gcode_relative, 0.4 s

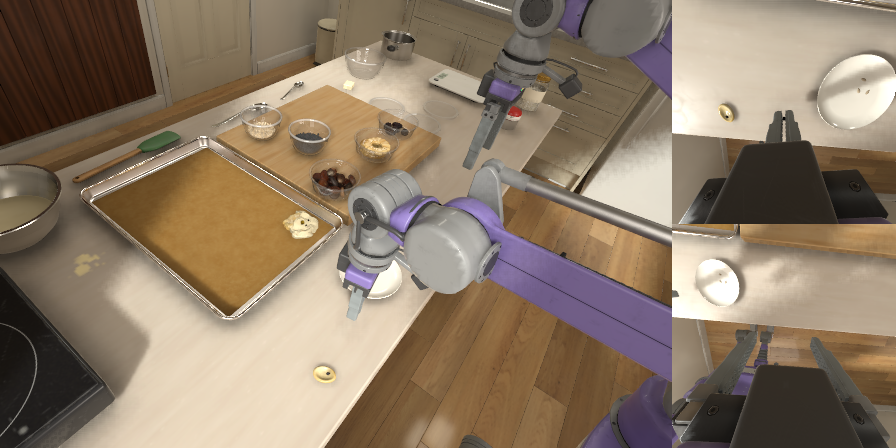R 435 -226 227, 0 0 -100, 0 -100 0, 80. L 461 84 46, 0 0 -100, 20 -98 0, 4. Camera 326 428 588, 36 -62 -70, -79 -60 12

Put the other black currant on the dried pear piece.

T1 G91 G1 X0.0 Y0.1 Z0.0
T2 G91 G1 X-9.0 Y79.6 Z-5.5 A-0.1 B0.0 C14.3 S6.3
